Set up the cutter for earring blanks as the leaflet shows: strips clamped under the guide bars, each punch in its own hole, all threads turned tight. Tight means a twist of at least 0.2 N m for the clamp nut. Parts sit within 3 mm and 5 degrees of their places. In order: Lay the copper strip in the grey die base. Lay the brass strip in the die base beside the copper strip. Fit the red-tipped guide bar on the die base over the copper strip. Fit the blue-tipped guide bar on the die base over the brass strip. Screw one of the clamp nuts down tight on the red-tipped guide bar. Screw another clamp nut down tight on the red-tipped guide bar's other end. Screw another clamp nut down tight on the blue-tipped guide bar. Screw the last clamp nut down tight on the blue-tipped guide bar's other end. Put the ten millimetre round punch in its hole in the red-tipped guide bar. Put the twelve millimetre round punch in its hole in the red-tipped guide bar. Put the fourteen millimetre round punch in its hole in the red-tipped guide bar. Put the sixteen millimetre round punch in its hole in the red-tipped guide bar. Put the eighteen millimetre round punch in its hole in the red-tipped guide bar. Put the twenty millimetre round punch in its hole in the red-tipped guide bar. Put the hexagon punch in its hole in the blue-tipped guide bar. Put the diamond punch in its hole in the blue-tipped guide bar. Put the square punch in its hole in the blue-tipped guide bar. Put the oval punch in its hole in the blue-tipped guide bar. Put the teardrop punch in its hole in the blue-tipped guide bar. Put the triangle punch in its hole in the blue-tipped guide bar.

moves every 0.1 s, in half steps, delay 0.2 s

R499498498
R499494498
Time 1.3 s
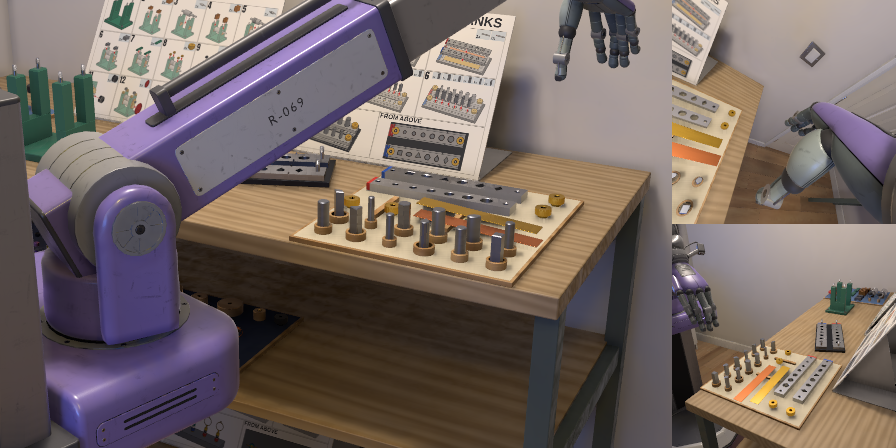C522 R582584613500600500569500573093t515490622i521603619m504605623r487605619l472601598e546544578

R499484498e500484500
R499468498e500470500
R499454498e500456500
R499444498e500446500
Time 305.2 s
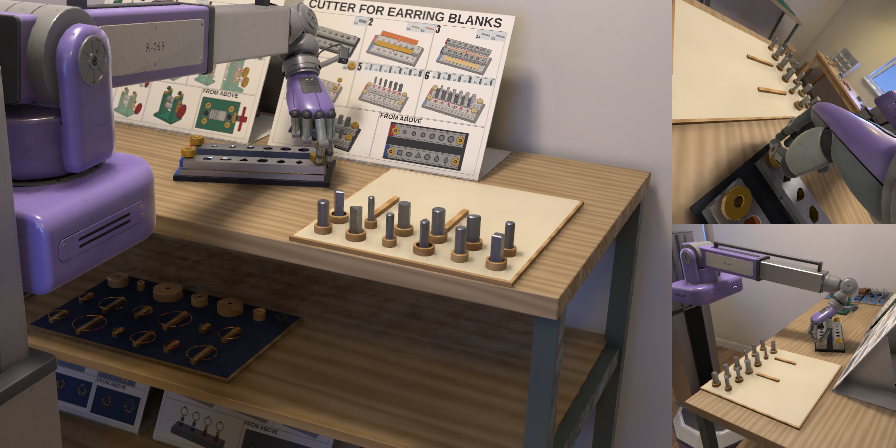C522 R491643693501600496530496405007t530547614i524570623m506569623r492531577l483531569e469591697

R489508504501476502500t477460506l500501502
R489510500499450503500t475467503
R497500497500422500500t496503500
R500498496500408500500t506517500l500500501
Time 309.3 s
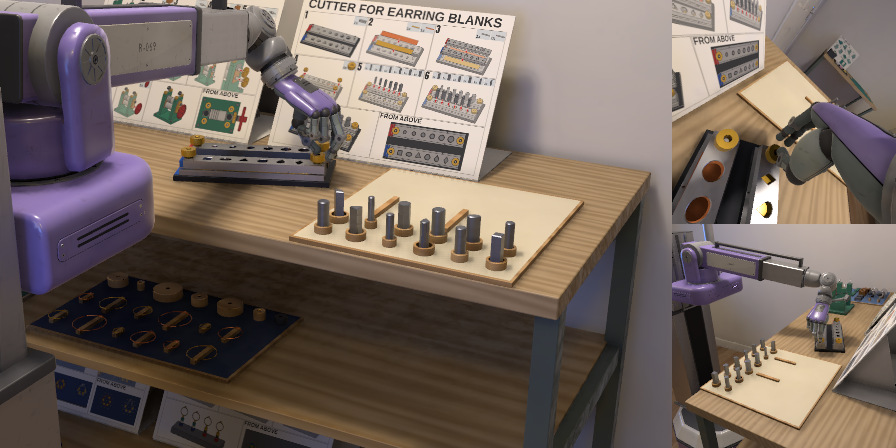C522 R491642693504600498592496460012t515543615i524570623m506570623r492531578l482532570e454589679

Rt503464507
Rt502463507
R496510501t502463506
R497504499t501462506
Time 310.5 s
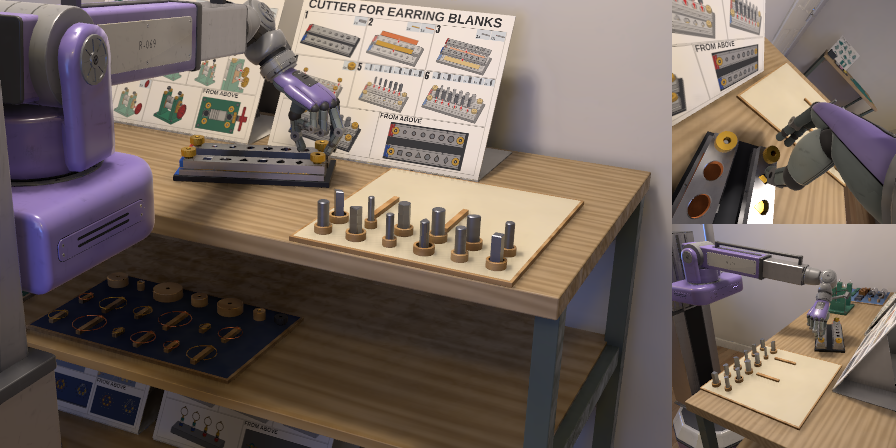C522 R490639694503600498592496460035t515520623i524570623m506570623r492531578l482532570e454587678

hold
hold
R500502500
R499504503
R499510503
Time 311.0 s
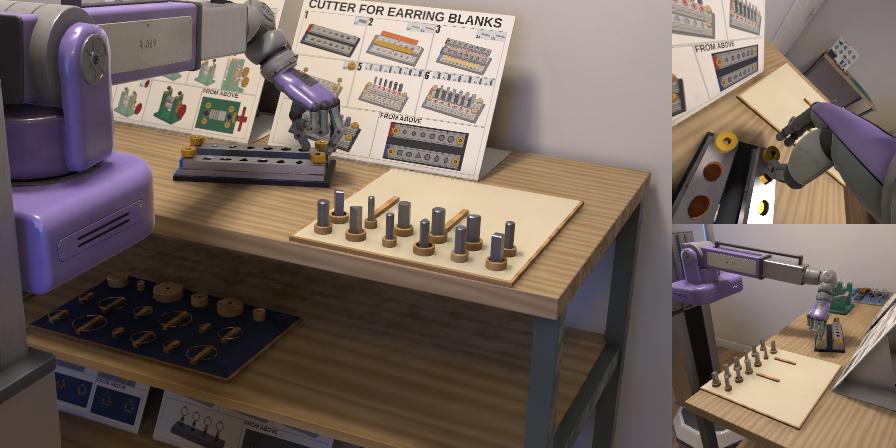C522 R490639694503600498592496460030t515525622i524570623m506570623r492531578l482532570e454587678

R500512500
R501514497
R501512497
R501510497
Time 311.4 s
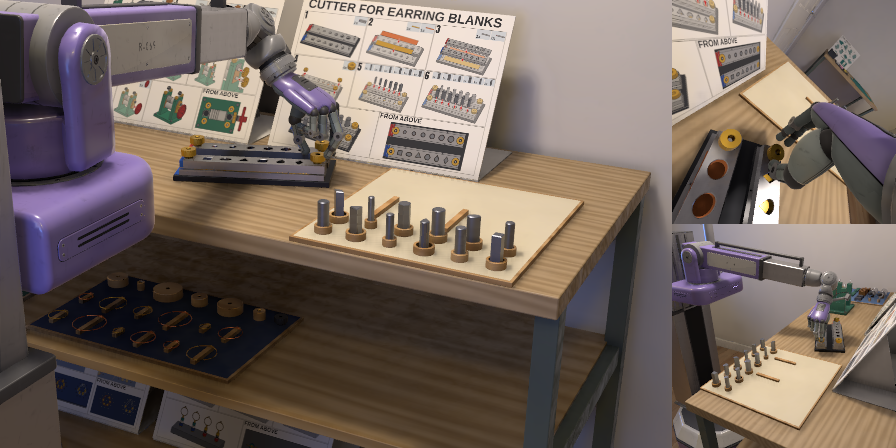C522 R490642694503600498592496460030t515525622i524570623m506570623r492531578l482532570e454588679

hold
R501502497
hold
hold
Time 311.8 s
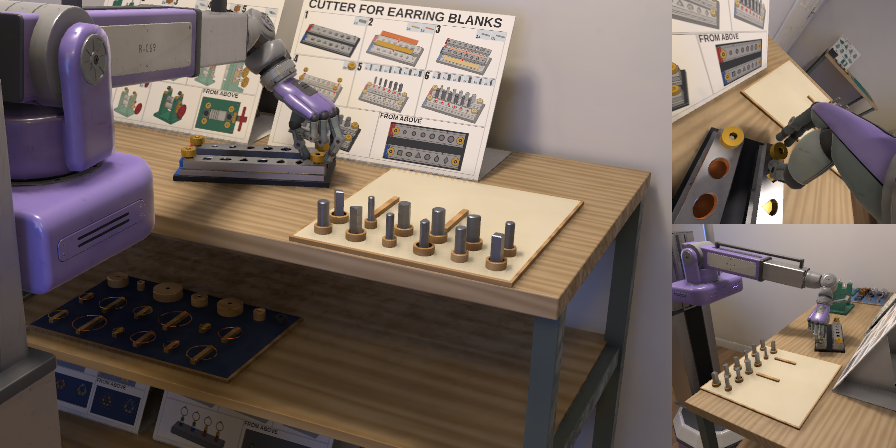C522 R490643694503600498592496460030t515525622i524570623m506570623r492531578l482532570e454590679

hold
R499498498t500503500i500494500m500497500
R498498501500502500500t500506500i500493499m500493500
Rt500509500i500492499m500495500
R499498498500502500500t500505500i500497500m500495500
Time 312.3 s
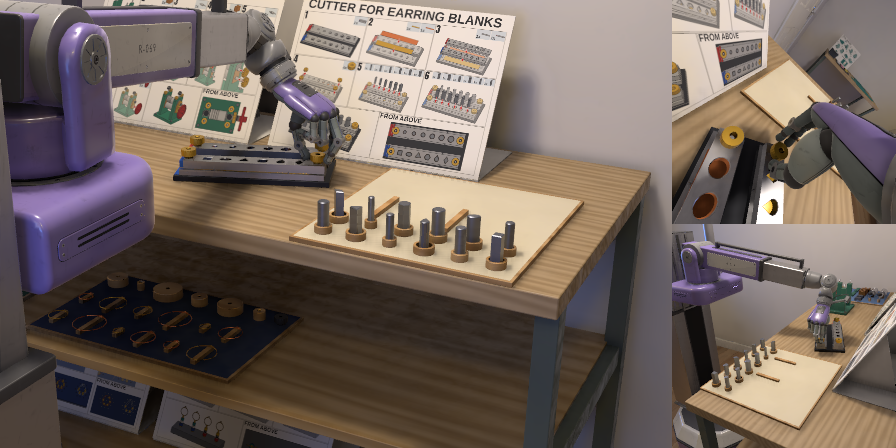C522 R490644694503600498592496460026t515526622i524567623m506569623r492531578l482532570e454590679

R501498497500502500500t501507497i499496499m500496498
R501498497500504500500t503525489i498486496m500487494r500499497l501500498
Rt505539478i496478492m499480490r500499496l501499496
R501498497500502500500t506543474i496475491m499478489r500499496l502499496
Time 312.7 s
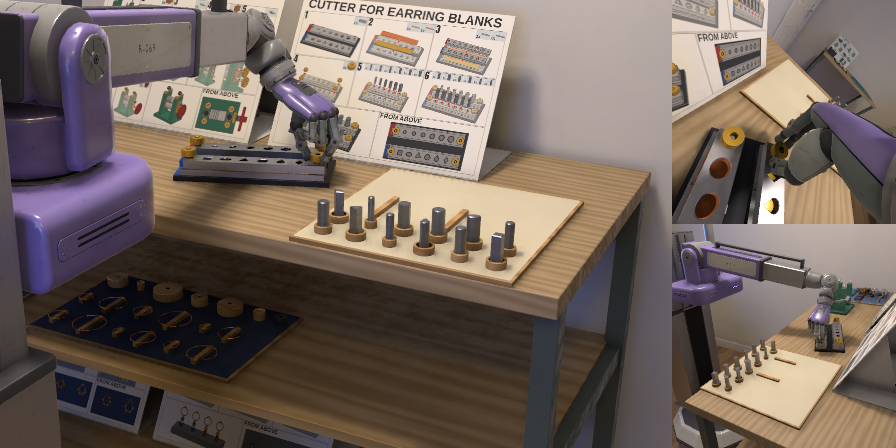C522 R490644694503600498591496459019t515530622i524564623m506564623r492531578l482532570e454590680

R501496497500504500500t505536480i497480493m499482491r500499496l502499496
R500496496500512500500t506535481m501483492r500499496l502500496
R500496496500528500500t506537479i499477492m503483492r500499496l501499496
R501496497500542500500i497477492m501482491r500499496l501499496
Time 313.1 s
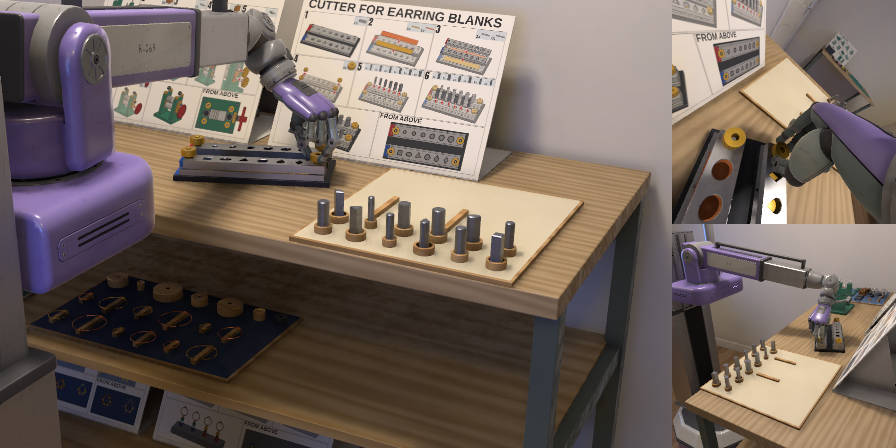C522 R490644695503600498590496456016t515532621i522564623m503562622r492530574l483531565e454590681

R501496497500550500500t505532483i497481494m502485493r500499496l500499496
R501496497500552500500t507533483i496481494m501483492r500499496
R501498497500554500500t508532483i496482494m499483492r500499496
R501498497500554500500t510528487i496485495m498485493r500500496l500501499
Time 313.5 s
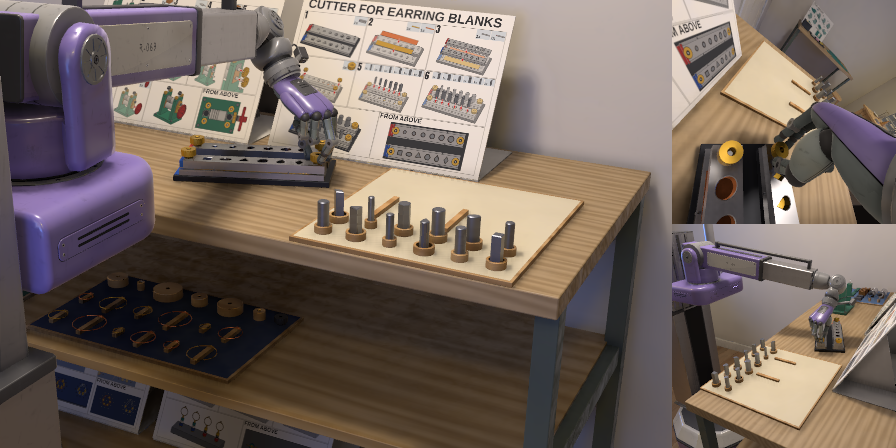C522 R490644695503600497574496432016t511532621i525562623m507564623r492528569l484530559e457591687

R499496496501552502500t512530486i496485495m499484493l500501499
R499496496501550502500t514529486l500501499
R499496498501540502500t515529486r500500497
R499496498498528501500
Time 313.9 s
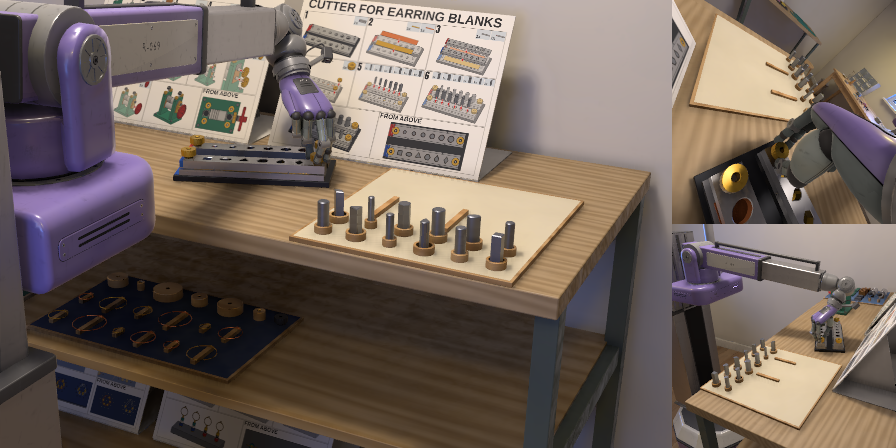C522 R490644694502600497544496410016t508532621i524563623m507563622r492528566l483531557e464591695

R502496499
Rt517528487i497483495m498487494r499501498
hold
hold
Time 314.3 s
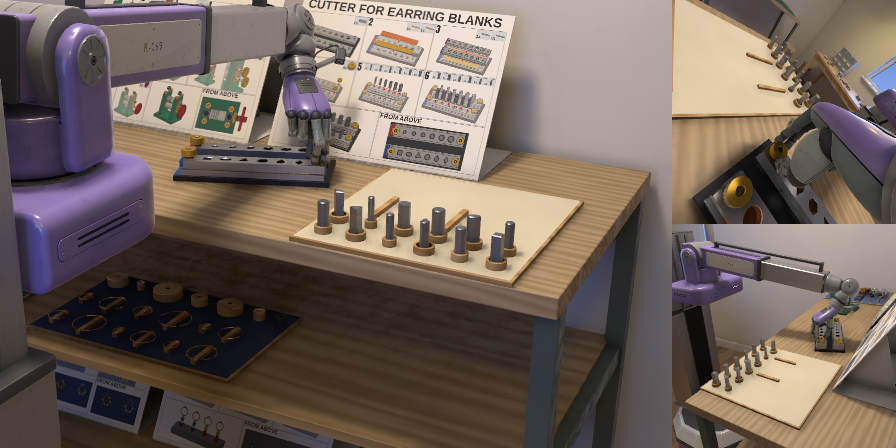C522 R490644694501600495529495404015t508532621i523563623m507562622r492528564l483531556e468591699

Rt517527487m499490495
Rt509514495i499491498m500496498r500500499
Rt499500500i500499500m500501500r500499500
Rt500499500i500501500r500499500
Rm500501500r500500499
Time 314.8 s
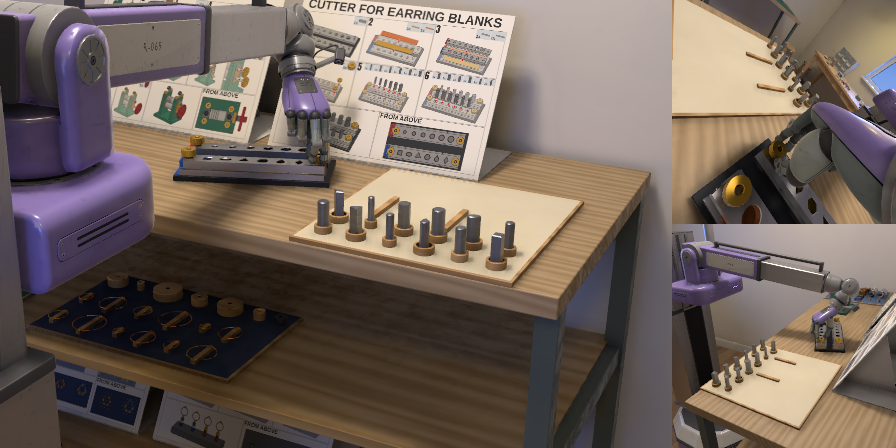C522 R489644694501600495529495404015t509532621i524564623m505560621r492529564l483531556e468591699

Rt501500500i500501500m501501500r500501499
Rt501499500m501501500
Rt502496500i500504500m501505500r500500501l500500501
Rt505492500i500507500m500509500r499501505l500500502
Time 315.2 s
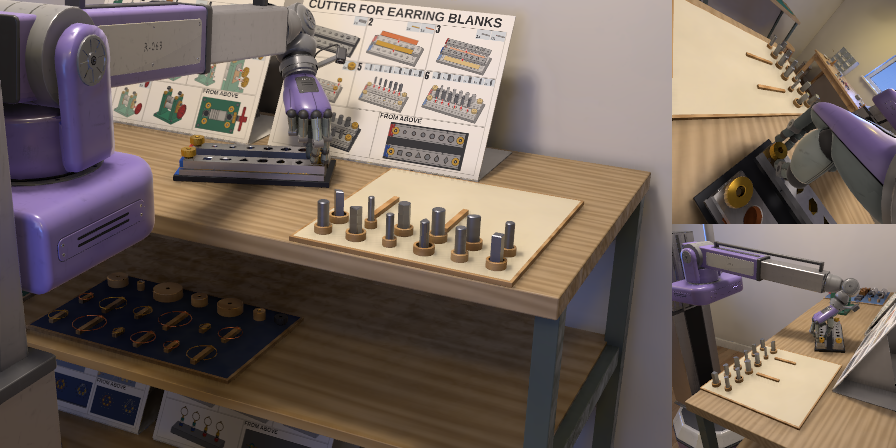C522 R490643694501600495529495404020t508530621i524566623m506563622r492528564l483531556e469591699

Rt506493500i500505499m500510500r499501506l500500508
Rt504497501m500504501l500499508
Rt502500501r500502508l500501509
Rr500502507l500501505
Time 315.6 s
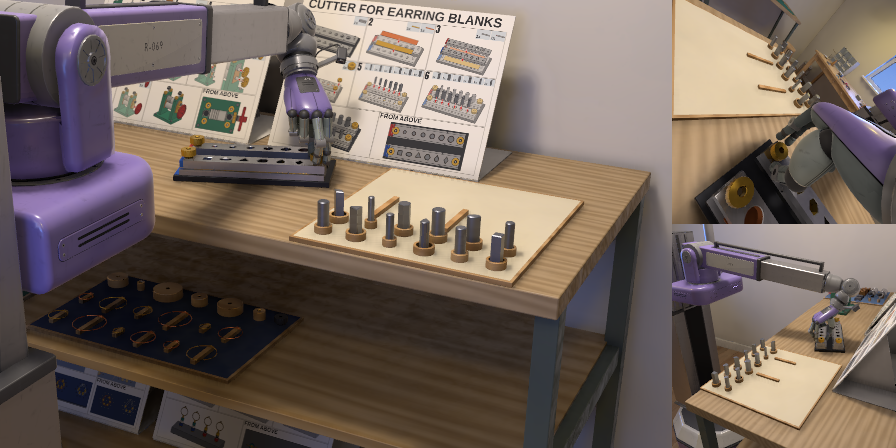C522 R490643694501600496529495404034t513522621i524571623m506573622r492529570l483531561e469591699

Rt501501500m500499500r500501503l500502505
Rr500500502
Rr500500501
Rl500501502
hold
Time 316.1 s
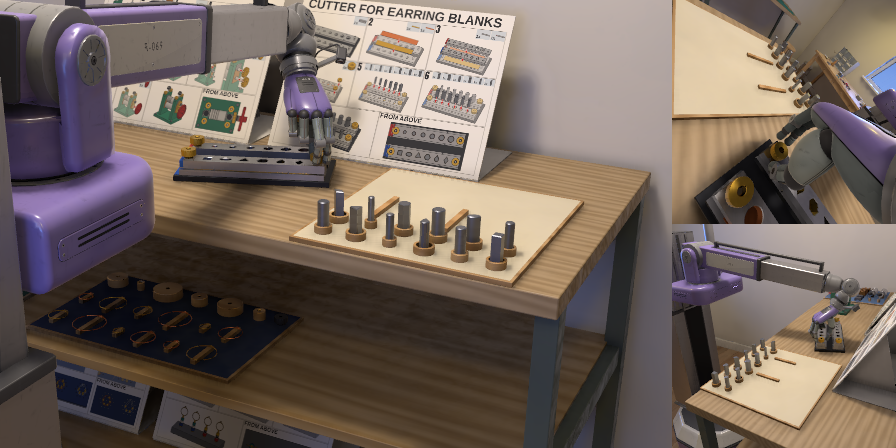C522 R490643694501600496529495404033t515523622i524572622m506572623r492531578l482532569e469591699

Rt500502500i500501500m500498500
R499494498t500505500i500498500m500495500l500500501
R499490498i500494500m500495500
R501480497t500504500i500492500m500495500
R501474497t500504500i500498500
R505468490t500503500i500498500m500498500
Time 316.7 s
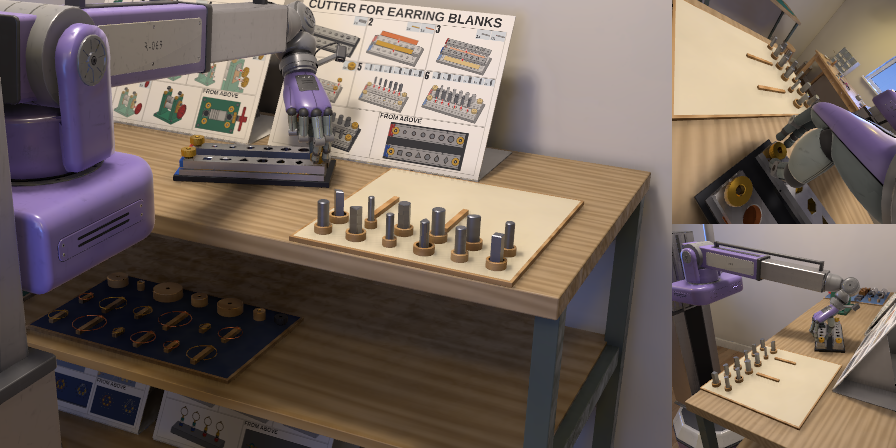C522 R490642695501600496529496404024t515528622i524568623m506567623r492531578l482532570e469590699

R509470478503498501500t501504499i499500500m500498499r500500499
R520478445503492501500t501512496i499494499m500493498r500499496l501499498
R533490413503486501500t500499500i500500501m500500501r500500499l501500500
R548496379502482499500t500501500i500501500m500500501
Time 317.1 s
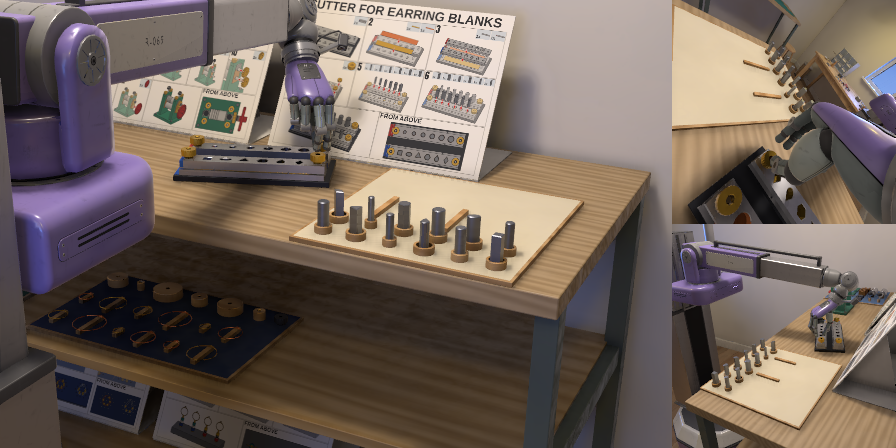C522 R491637692501600497530497405017t515532621i523565623m506564622r492531578l482532570e469585697

R554498360502480499500t499494502i501501501m500503501r500501501l500501502
R557498352503478501500m500502500
R557498352501478502500t500497501i500499500
R551496369500480500500
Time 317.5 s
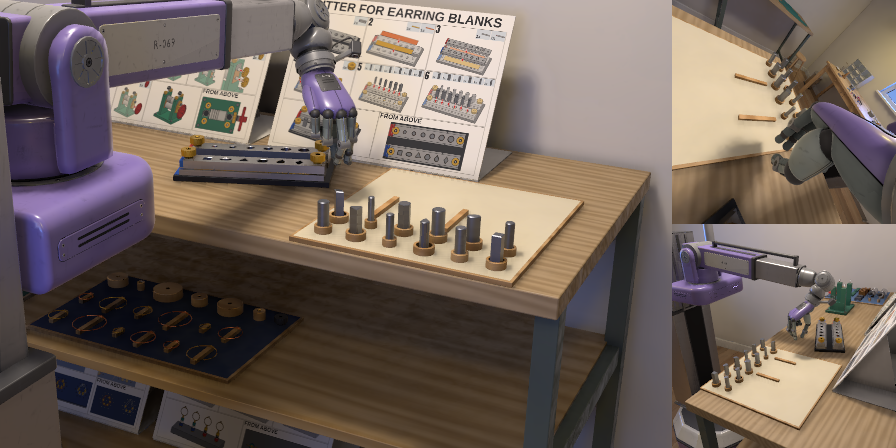C522 R500636668501600499542498409016t515533621i524565623m506563623r492532578l482532570e473584674

R543496392500482500500
R528498427499488498500
R517500459499494498500
R507500485
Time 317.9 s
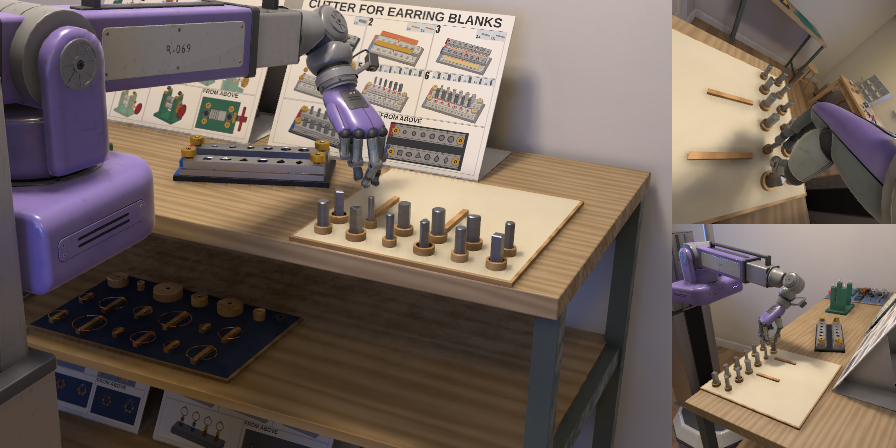C522 R510636643499600500554500416018t515531622i524564623m506564623r492532578l482532571e477583647

hold
hold
hold
R500506500
R500514500
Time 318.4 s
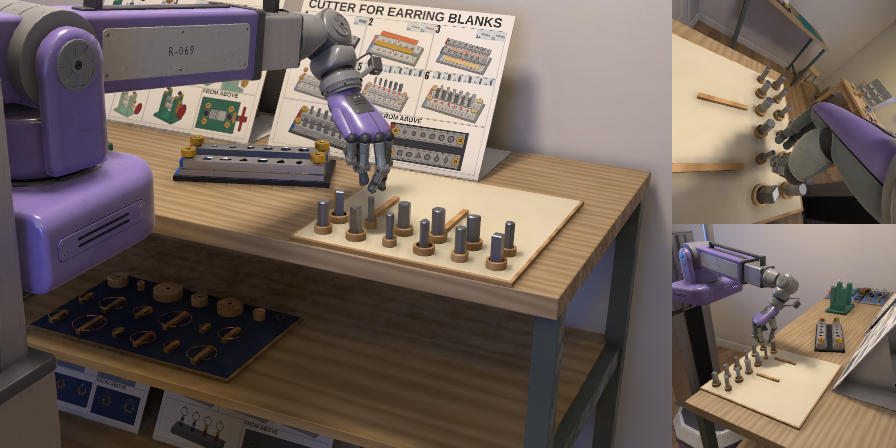C522 R511636640500600499555500417018t515531622i524564623m506564623r492532578l482532571e478583641

R500522500
R500528500
R500528500502500499500
R499524498
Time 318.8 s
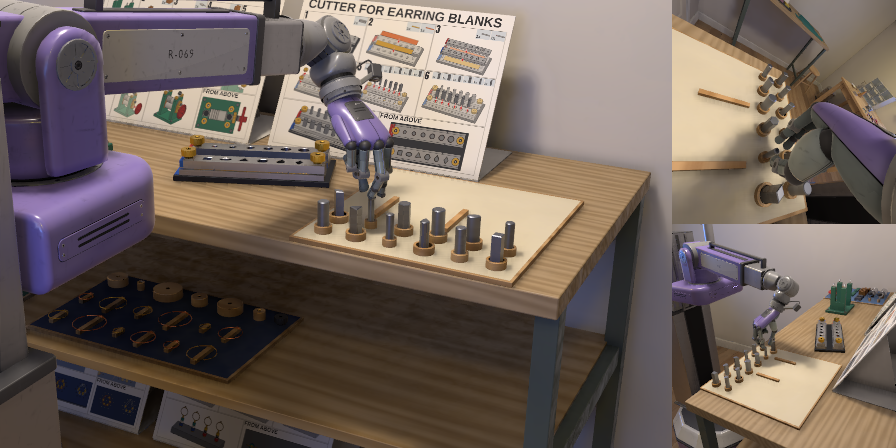C522 R511639640500600499555499417018t515531622i524564623m506564623r492532578l482532571e478585642

R499518498
R500512500
hold
hold
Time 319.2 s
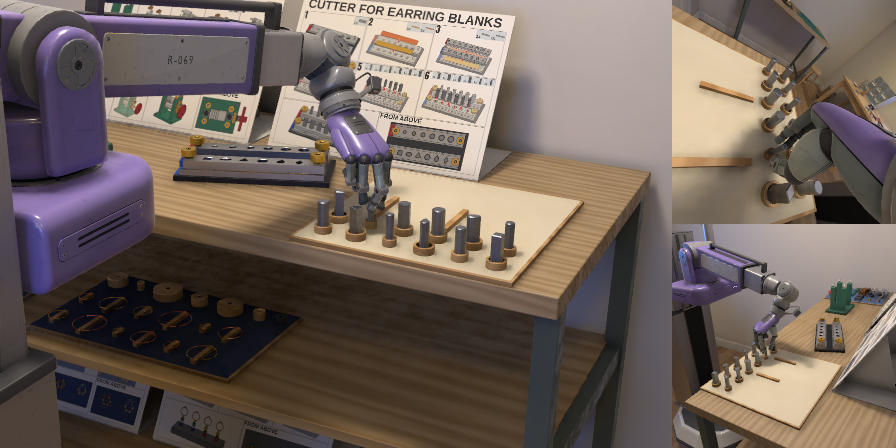C522 R511644640500600500555500417018t515531622i524564623m506564623r492532578l482532571e478589642

hold
R501498497t500504500i500497500m500496500
Rt500506500i500496499m500495500
Ri500496499m500495500
Rt500504500m500495500
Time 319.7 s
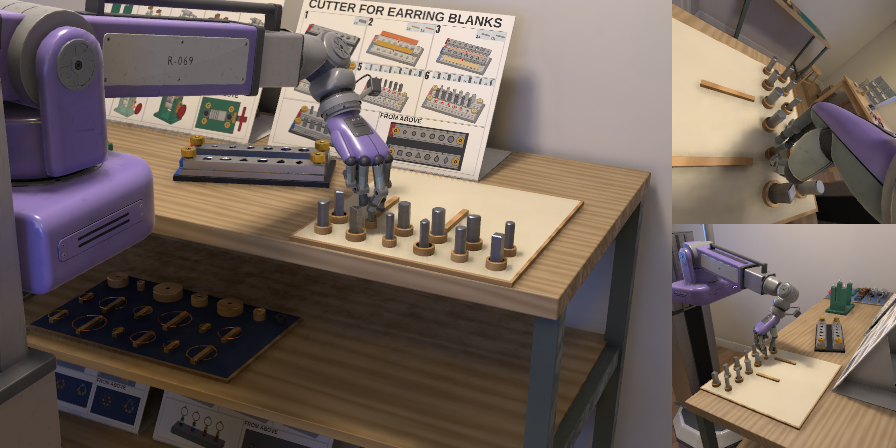C522 R511645640500600500555500417014t515533622i524562623m506562623r492532578l482532571e478590642

Rt500504500m500495500
Rt500504500m500495500
Rt500505500m500494500
Rt500499500
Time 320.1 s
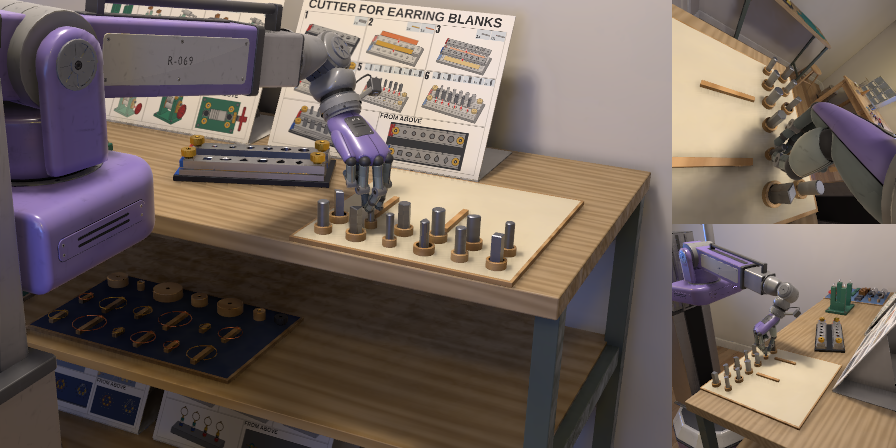C522 R511645640500600500555500417004t515538622i524559622m506556623r492532578l482532571e478590642

Ri500502500
Rt500506497m500498498r500499499l501500499
Rt501510496i500501500m499497497r500499496l501499496
Rt500508497m500498498
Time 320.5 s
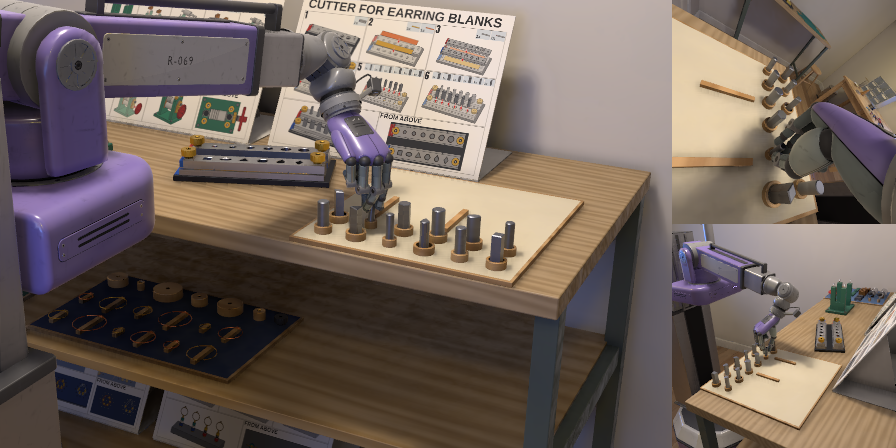C522 R511645640500600500555500417003t515538622i524561622m506552623r492532578l482532571e478590642

Rt500502500m500499500r500499496l501499496
Rr500499496l501500497
Rt500503499i499499500r500499496l501500497
R499496498r500499496
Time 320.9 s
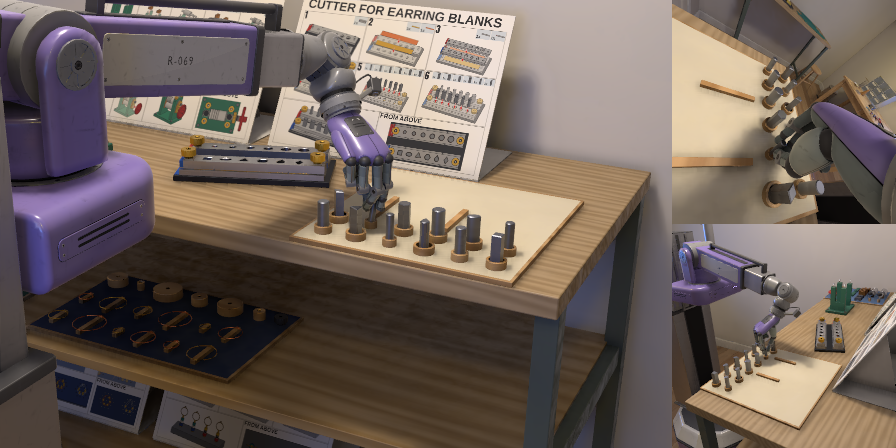C522 R511645640500600500555500417000t515542621i524563622m506551622r492531574l482531566e478590642

R499492498
R499488498
R500482500
R500474500
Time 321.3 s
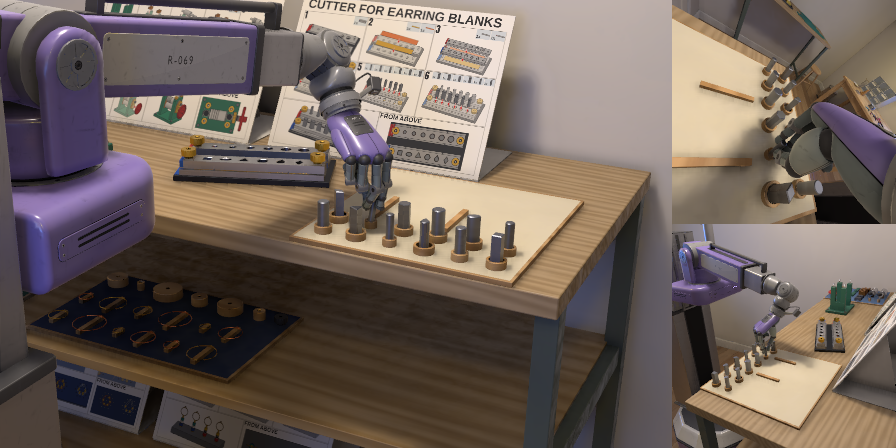C522 R511644640500600500555500417000t515542621i523563623m506551623r492530571l483531563e478589642

R502468499
R501466497
R499468498
R499476498
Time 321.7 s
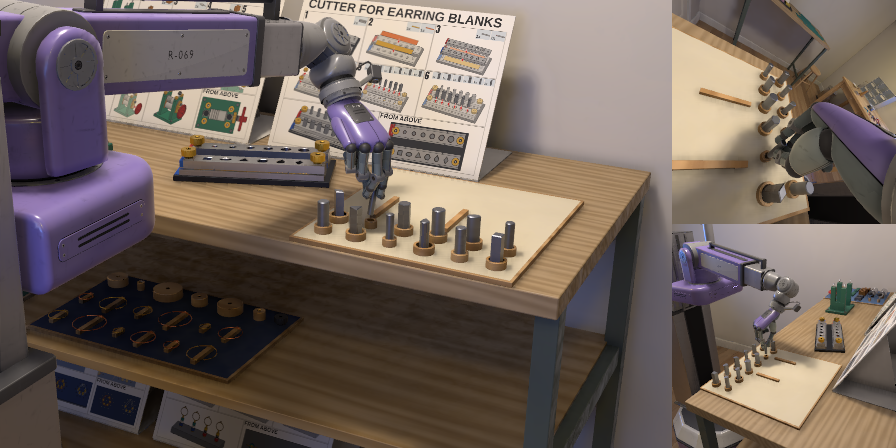C522 R511639640500600500555500417000t515542621i523563623m506551623r492530571l483531563e478586642

R499486498
hold
hold
R502498499
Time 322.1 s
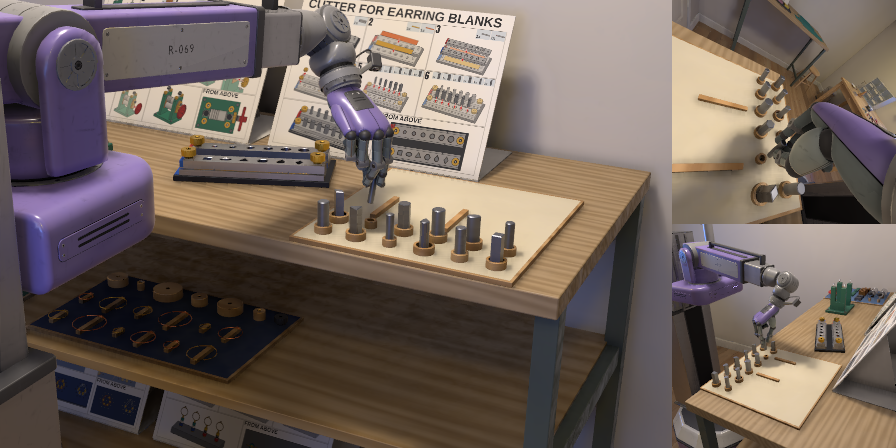C522 R511635640500600500555500417000t515542621i523563623m506551623r492530571l483531563e478582641

hold
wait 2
R496498501500498500500
R492498507500494500500
R478498521500482500500
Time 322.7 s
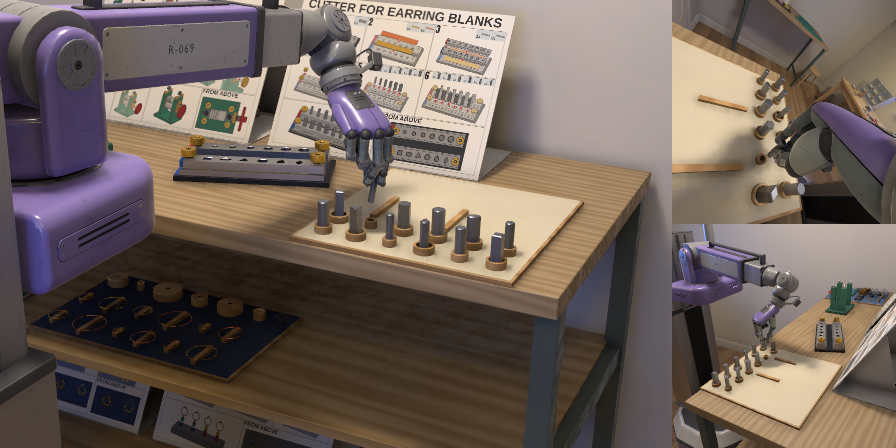C522 R511634640500600500555500417000t515542621i523563623m506551623r492530571l483531563e478581641

R463498538500470500500
R445498557502456499500
R431500573502444499500
R420500584504436499500
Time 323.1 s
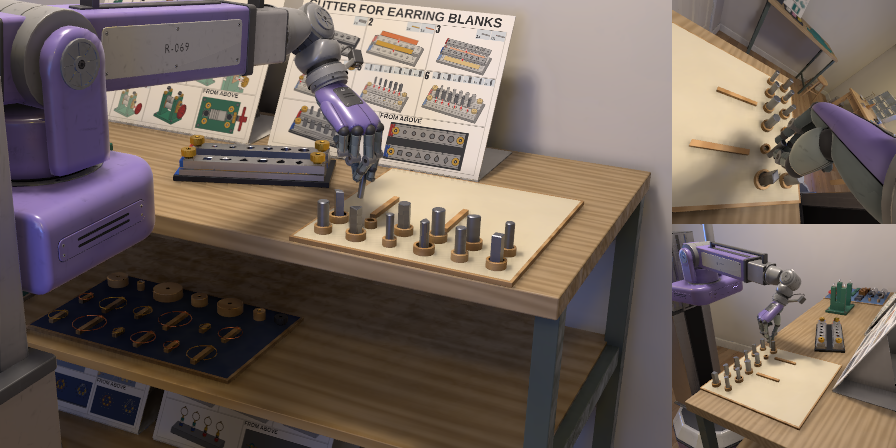C522 R506634646500600500567499426000t515542621i523563623m506551623r492530571l483531563e472581643

R418498589504432499500
R414498590504430499500t500504499
R416498589504430499500i500498500m500498499r500500498l501500500
R417498587504430500500t500505498r500500497l501500499
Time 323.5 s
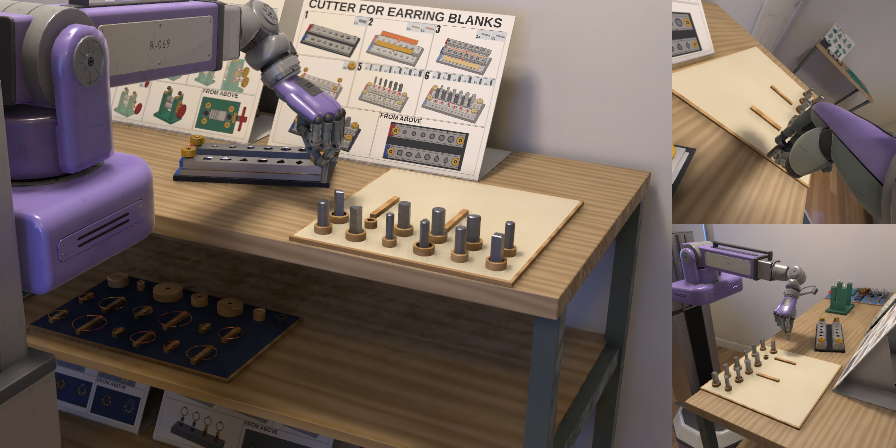C522 R490634664502600501593499462000t515542621i523563623m506551623r492530571l483531563e455581647

R418498589504430500500t501506498i500497500m500497499r500500496l501500498
R416500589504430500500i500496499l501500498
R416500589504430500500r499500496
R416498589505430502500t500507497l501500499
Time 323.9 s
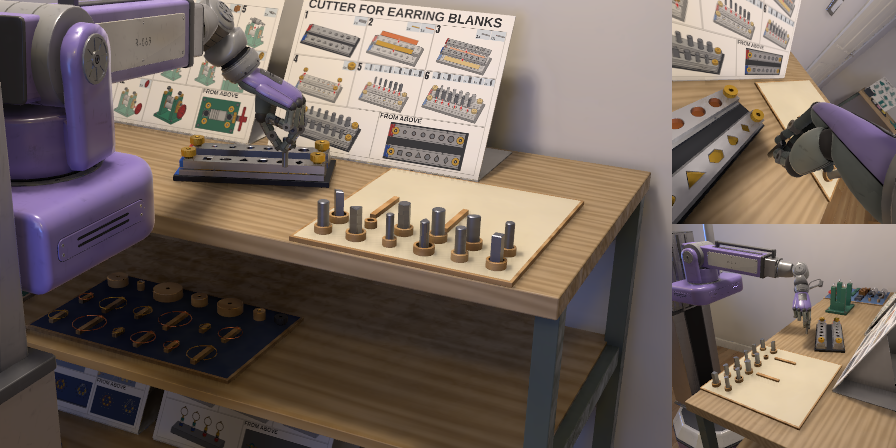C522 R473634682501600503600498510000t516543621i524563623m507551623r492529568l483531561e440581649

R418498589505430502500m499497498
R422498587505432502500
R426498581505436502500r500500498
R438498568505448502500t501506498
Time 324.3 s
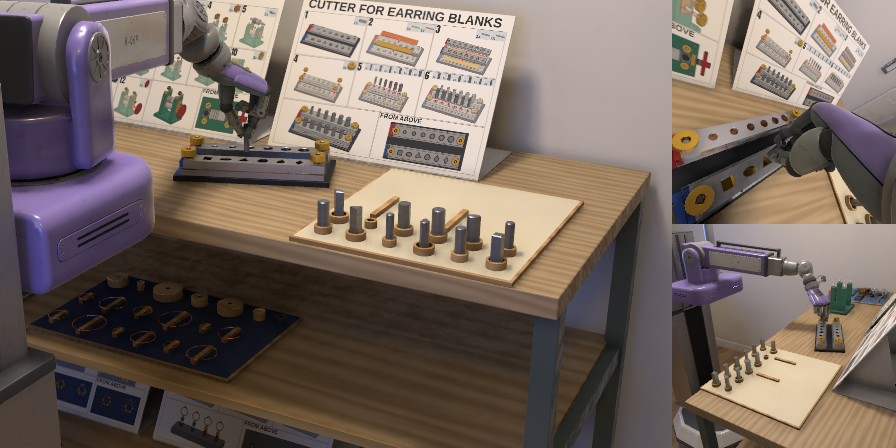C522 R456634700499600504583498555000t515543621i524563623m506551622r492529566l483531559e432582654

R453498552505460502500
R473502530503474503500
R488506513501486504500
R497506503
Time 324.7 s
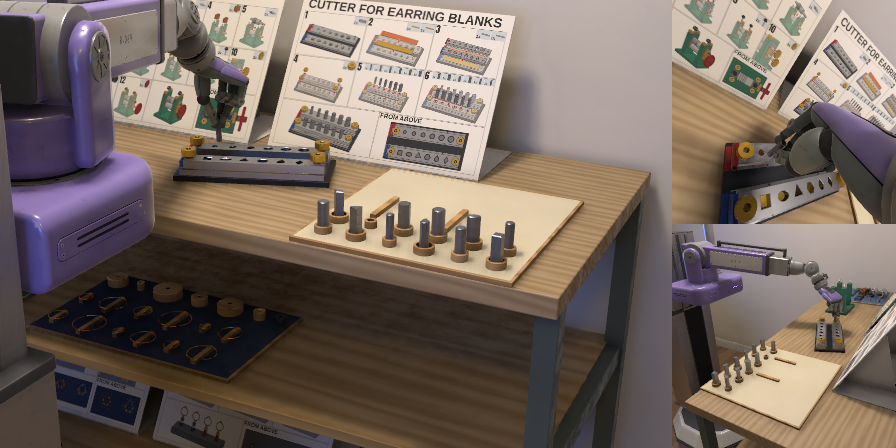C522 R445634713497600506560497580000t515543621i524563623m506551622r492529566l483531559e428582661

Rt501503499i499497500m500498500
Ri499498500r499500501l501500503
Rr499500502
Rl500500504
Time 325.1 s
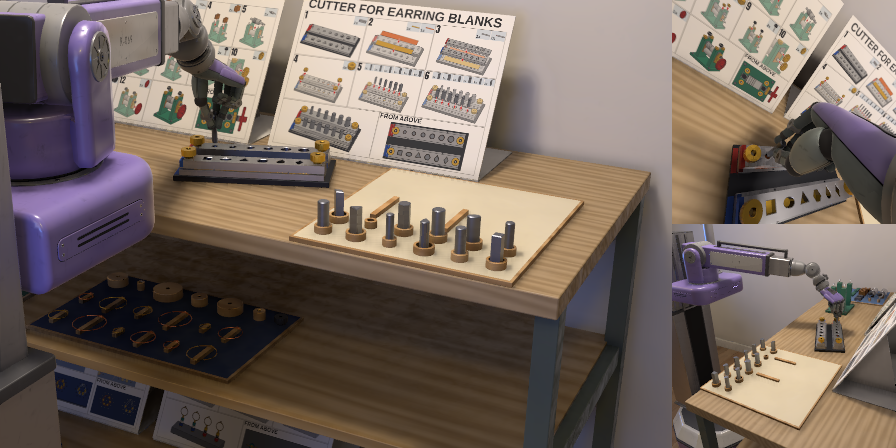C522 R443636715496600506557498582000t516543622i524563623m506551623r492529566l483531559e429583662

Rt500504499r500501501
R501500497503500501500
R501502497
R503506497
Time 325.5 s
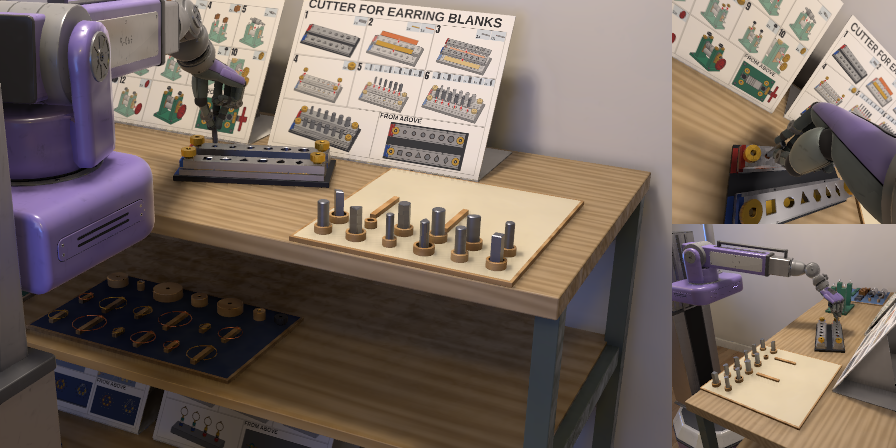C522 R443636715495600506557498582000t516542622i523563623m506551623r492530570l482531562e429583662

R504508499
R502508499
R501506497
R501504497
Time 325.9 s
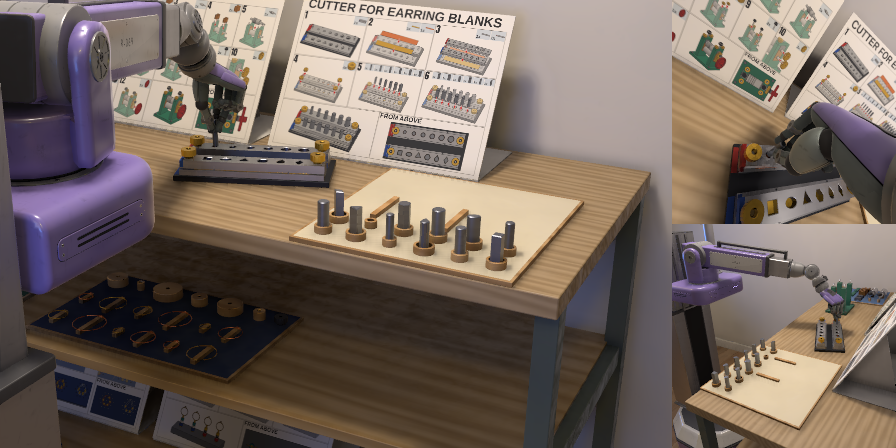C522 R444637715495600507557497582000t516542622i523563623m506551623r492530570l482531562e429585661

R501504497
hold
hold
hold
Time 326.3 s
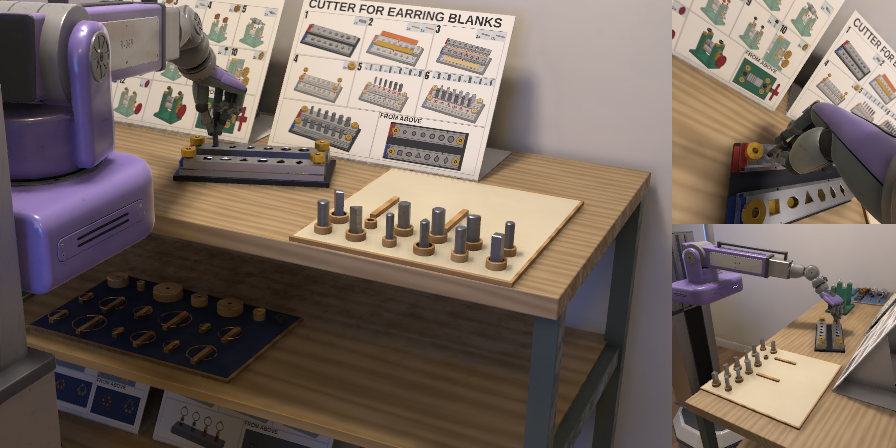C522 R444638714495600507557497582000t516542622i523563623m506551623r492530570l482531562e429586662

R502502499
R502504499
R502508499
R501510497
R501508497
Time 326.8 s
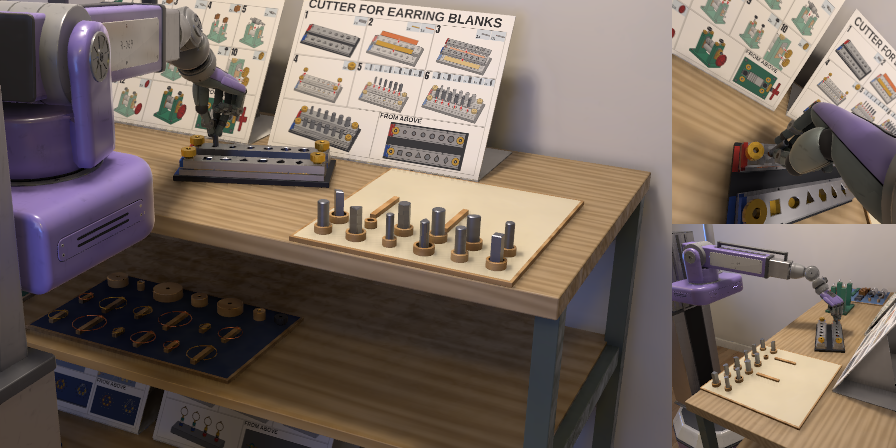C522 R444639715495600507557497582000t516542622i523563623m506551623r492530570l482531562e429586662

R501504497t500505498i500497500m500497499
Rm500498499
hold
Rt500506498m500497499
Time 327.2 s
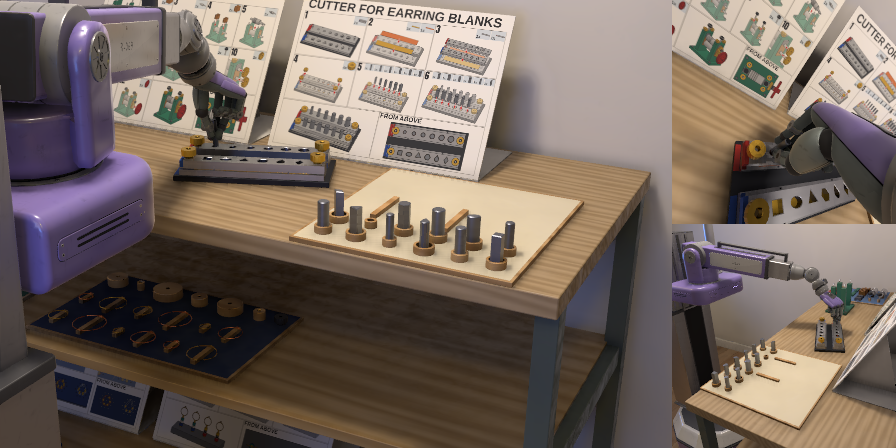C522 R444641714495600507557497582000t516542622i524562623m506550623r492530570l482531562e429587662

hold
hold
R502498499t500507497i499497499m499497498r500500498l501500500
R502496499499498503500l501500499
R502494499498498505500t500506498
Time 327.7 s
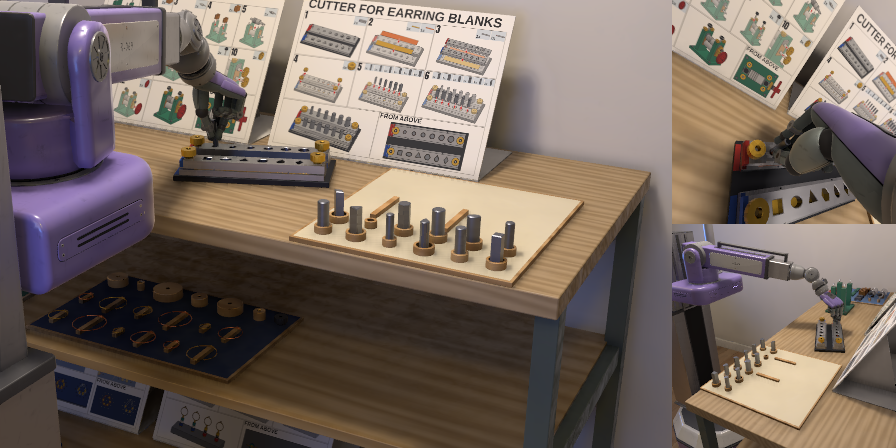C522 R444641714495600507557497582000t516542622i524562623m507550623r492530570l482531562e429587661

R502492499497500508500t500504499l501500501
R504494499495500508500r499500500
R504496499495500508500i500497500m500498499
Rt500505498l501501502
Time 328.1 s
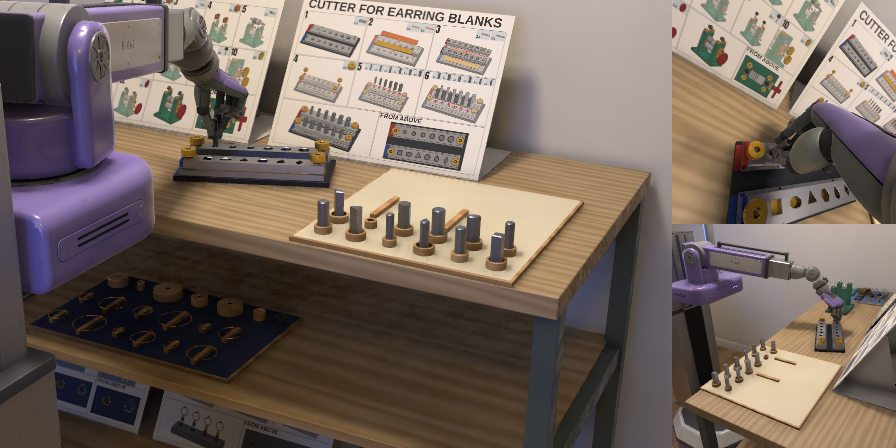C522 R444640715491599505557501582000t515542622i523562623m506550623r492530569l483531562e431586662

hold
hold
R502498499
Rr500500499
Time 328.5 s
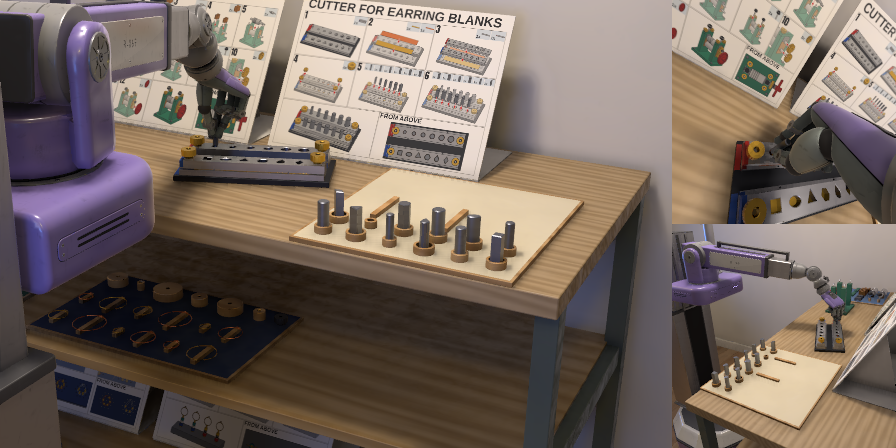C522 R444640715488599503557504582000t515543622i524562623m506550623r492530570l483531563e432585664

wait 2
R501500497
R501502497
R501504497
R501506497
